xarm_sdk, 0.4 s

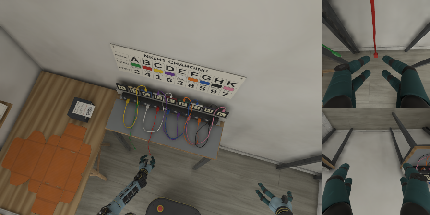R 390 -350 1056, 57 0 -82, 0 100 0, 112, tips 19 -66 131, 19 66 131, -19 66 131, -19 -66 131. L 436 291 516, 71 2 -70, -1 -100 -4, 26, tips 19 21 131, 19 -21 131, -19 -21 131, -19 21 131. Base. Camera 249 139 2227, 32 10 -94, 28 -96 0
right.set_servo_cartesian([390.4, -349.7, 1056.0, 179.9, 34.8, 179.9])
right.set_gripper_position(850)
right.move_thumb(18.6, -65.9, 131.1)
right.move_index(18.6, 65.8, 131.2)
right.move_middle(-18.6, 65.8, 131.2)
right.move_ring(-18.6, -65.8, 131.2)
left.set_servo_cartesian([435.7, 291.0, 515.8, -177.0, -45.4, -3.0])
left.set_gripper_position(198)
left.move_thumb(19.1, 21.1, 130.9)
left.move_index(18.6, -21.1, 130.7)
left.move_middle(-18.6, -20.8, 130.9)
left.move_ring(-18.6, 20.9, 130.9)
base.move(0.0, 0.0, 0.0)

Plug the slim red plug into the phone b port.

right.set_servo_cartesian([390.6, -349.5, 1055.9, 180.0, 34.8, 180.0])
right.move_thumb(18.6, -65.8, 131.2)
right.move_index(18.6, 65.7, 131.2)
right.move_middle(-18.6, 65.7, 131.2)
right.move_ring(-18.6, -65.7, 131.2)
left.set_servo_cartesian([436.7, 291.6, 513.5, -176.6, -45.5, -3.0])
left.set_gripper_position(200)
left.move_thumb(19.1, 21.8, 130.9)
left.move_index(18.6, -21.5, 130.8)
left.move_middle(-18.6, -20.9, 130.9)
left.move_ring(-18.6, 21.0, 130.9)
